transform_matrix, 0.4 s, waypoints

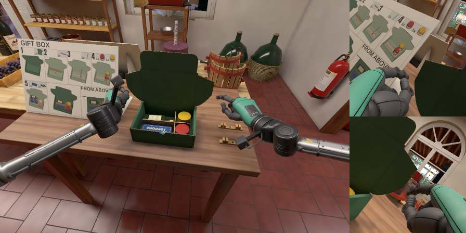R 539 -283 102, 63 10 -77, 76 11 64, 0, tips 32 78 95, 29 110 121, 5 40 64, -10 38 58, -22 38 54. L 646 53 125, 61 -60 -52, -73 -68 -7, 0, tips 33 -78 94, 29 -110 121, 5 -40 64, -10 -37 59, -22 -37 54. Base. Head -10 35. Camera 148 -15 484, 72 -14 -68, -17 -98 2
right matrix: -0.152 0.759 0.633 0.539 0.988 0.111 0.103 -0.283 0.008 0.642 -0.767 0.102; gripper: 0.000; thumb: 0.032 0.078 0.095; index: 0.029 0.110 0.121; middle: 0.005 0.040 0.064; ring: -0.010 0.038 0.058; little: -0.022 0.038 0.054
left matrix: 0.312 -0.726 0.613 0.646 -0.419 -0.684 -0.597 0.053 0.853 -0.070 -0.518 0.125; gripper: 0.000; thumb: 0.033 -0.078 0.094; index: 0.029 -0.110 0.121; middle: 0.005 -0.040 0.064; ring: -0.010 -0.037 0.059; little: -0.022 -0.037 0.054
base: 0.000 0.000 0.000
head: -0.174 0.612

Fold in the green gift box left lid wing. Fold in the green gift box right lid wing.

right matrix: -0.151 0.759 0.633 0.569 0.989 0.110 0.103 -0.282 0.008 0.641 -0.767 0.102; thumb: 0.033 0.078 0.095; index: 0.028 0.109 0.121; little: -0.022 0.037 0.055
left matrix: 0.315 -0.721 0.617 0.669 -0.416 -0.689 -0.593 0.038 0.853 -0.069 -0.517 0.125; thumb: 0.034 -0.079 0.095; index: 0.029 -0.109 0.122; little: -0.022 -0.037 0.055
